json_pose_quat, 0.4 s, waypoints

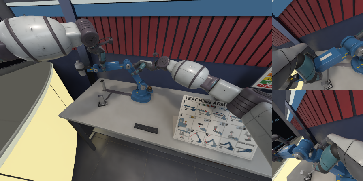R 838 71 1148, -27 83 -48, 95 30 -1, 43, tips 20 27 153, 30 89 155, 5 90 155. L 777 262 1206, 1 -3 -100, -95 -30 0, 43, tips 21 -26 153, 29 -89 155, 5 -90 155. Base. Head 3 39. Camera 186 5 1484, 78 4 -63, 5 -100 0
{"right": {"position": [0.838, 0.071, 1.148], "rotation": [0.412, -0.511, -0.694, -0.297], "gripper": 0.043, "thumb": [0.020, 0.027, 0.153], "index": [0.030, 0.089, 0.155], "middle": [0.005, 0.090, 0.155]}, "left": {"position": [0.777, 0.262, 1.206], "rotation": [0.008, 0.808, -0.590, 0.010], "gripper": 0.043, "thumb": [0.021, -0.026, 0.153], "index": [0.029, -0.089, 0.155], "middle": [0.005, -0.090, 0.155]}, "base": [0.000, 0.000, 0.000], "head": [0.053, 0.681]}

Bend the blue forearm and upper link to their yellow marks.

{"right": {"position": [0.838, 0.071, 1.147], "rotation": [0.411, -0.512, -0.694, -0.297], "gripper": 0.059, "thumb": [0.021, 0.018, 0.153], "index": [0.030, 0.097, 0.155], "middle": [0.006, 0.099, 0.154]}, "left": {"position": [0.777, 0.262, 1.207], "gripper": 0.059, "thumb": [0.022, -0.017, 0.153], "index": [0.030, -0.098, 0.154], "middle": [0.005, -0.098, 0.154]}}
